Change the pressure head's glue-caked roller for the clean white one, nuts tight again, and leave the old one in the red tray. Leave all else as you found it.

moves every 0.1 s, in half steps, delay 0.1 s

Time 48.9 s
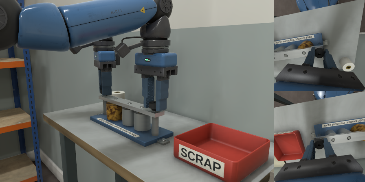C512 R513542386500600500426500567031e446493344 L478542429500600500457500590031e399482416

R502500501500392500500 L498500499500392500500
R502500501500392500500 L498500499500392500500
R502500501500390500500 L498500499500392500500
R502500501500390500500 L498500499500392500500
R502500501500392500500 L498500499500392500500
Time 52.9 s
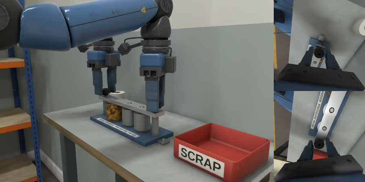C512 R514542386500600500543500590042e446493344 L477542429500600499575500567043e399482416

R500500500501604498500 L498500499500602500500
R500500500501604498500 L500500500500602500500
R500500500502602501500 L500500500500604500500
R500498500502602501500 L500498500500604500500
R500498500500602500500 L500498500500602500500
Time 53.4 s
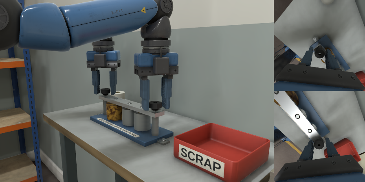C512 R514542386500600500599500515042e446493344 L477542429500600500597500475043e398482416

R498500499500604500500 L500500500501602498500
R498500499500600500500 L500500500501600498500
R500500500500580500500 L500500500500582500500
R500500500500558500500 L500498500500558500500
R500500500500532500500 L500500500500530500500
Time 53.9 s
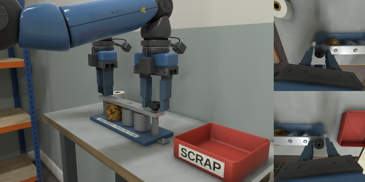C512 R514542386500600500575500434042e446493344 L477542429500600500544500410043e398482416

L498500499500510500500
hold
hold
R498498499500498500460 L500500500500498500460
R498498499500496500460 L501500498500496500460
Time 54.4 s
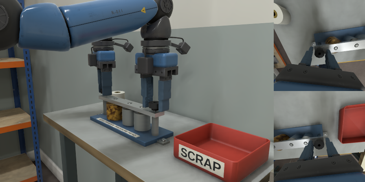C512 R514542386500600500569500428042e446493344 L477542429500600500536500407043e398482416

R500498500500492500460 L503500499500492500460
R500500500500484500500 L500498500500484500500
R500500500500464500468 L500498500500464500468
R500500500500442500500 L500498500500442500500
R500500500500420500500 L500498500500418500500
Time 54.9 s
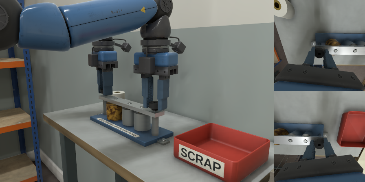C512 R513542386500600500587500450031e446493344 L477542429500600500560500420031e398482416

R500500500500402500500 L500498500500400500500
R501500498500394500500 L500498500500394500500
R501500498500392500500 L500498500500392500500
R501500498500392500500 L500498500500392500500
R501500498500392500500 L500498500500392500500
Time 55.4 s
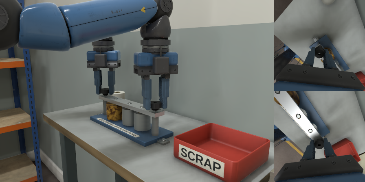C512 R513542386500600500594500535031e446493344 L477542429500600500600500497031e398482416

R501500498500392500500 L500498500500392500500
R501500498500392500500 L500498500500392500500
R500500500500392500500 L500498500500392500500
R500500500500392500500 L500498500500392500500
R501500498500392500500 L500498500500392500500
